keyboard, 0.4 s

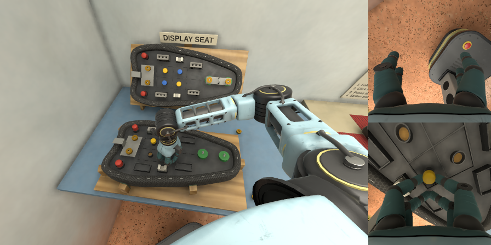R -56 567 289, -1 100 0, 62 0 79, 15, tips 19 -17 129, 19 15 130, -19 5 127, -19 -5 127. L -286 968 -217, 0 100 0, 54 0 84, 112, tips 19 66 131, 19 -66 131, -19 -66 131, -19 66 131. Base. Head -29 50. Camera 1453, 0 76 64, 100 0 0

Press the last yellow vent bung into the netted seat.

R> f6 s1 x15 thumb 0 7 -8 index 1 -7 -13 middle 0 -8 -13 ring 0 8 -13
